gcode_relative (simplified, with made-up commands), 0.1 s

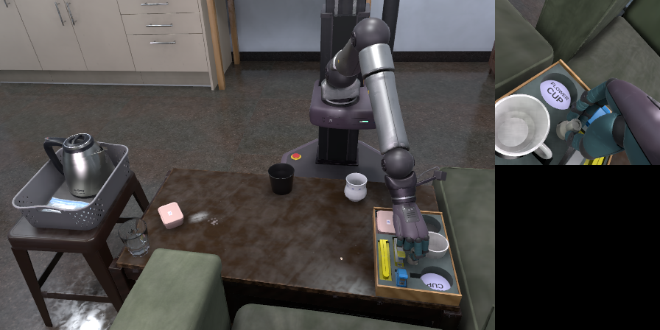R 668 213 69, 0 6 -100, 96 27 1, 11, tips 15 34 124, 24 61 126, 6 59 124, -10 43 56, -22 41 51. Base. Camera 1445 7 908, -78 -22 -59, -21 97 -9

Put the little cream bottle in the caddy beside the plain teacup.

G91 G1 X-0.3 Y-0.2 Z-0.4 A0.0 B0.0 C0.0 S12.7
M100 (thumb) 0.0 -2.8 0.0
M100 (index) 0.0 2.1 -0.1
M100 (middle) 0.0 2.5 0.0
